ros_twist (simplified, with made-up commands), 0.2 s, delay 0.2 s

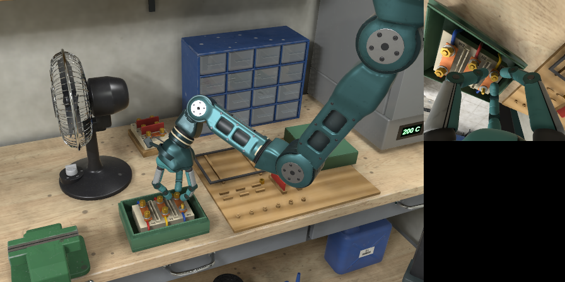R 505 89 74, 0 0 -100, -51 -86 0, 26, tips 0 -21 152, 19 11 152, -19 11 152. Base. Camera -112 836 833, 48 -70 -53, -82 -57 2

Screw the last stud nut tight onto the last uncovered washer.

twist: {linear: {x: 0.000, y: -0.001, z: 0.047}, angular: {x: 0.00, y: 0.00, z: 0.00}}
gripper: {position: 0.025}
thumb: {thumb_x: 0.000, thumb_y: 0.012, thumb_z: -0.005}
index: {index_x: -0.027, index_y: -0.015, index_z: -0.007}
middle: {middle_x: 0.026, middle_y: -0.013, middle_z: -0.007}
cmd_vel: {linear: {x: 0.000, y: 0.000}, angular: {z: 0.00}}
